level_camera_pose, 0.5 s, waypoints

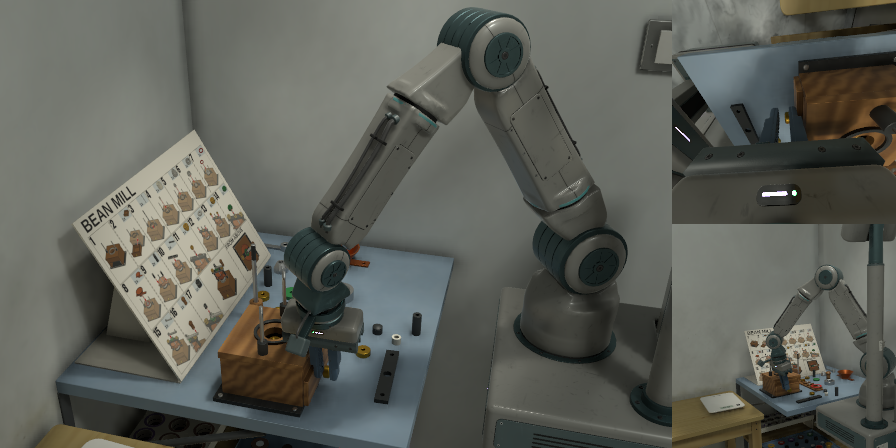R -10 714 911, 6 98 20, -97 0 26, 13. Camera 767, 0 46 89, 100 -1 0
R498679478506598520403500526013

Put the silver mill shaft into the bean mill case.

R495655482506598517406499535013
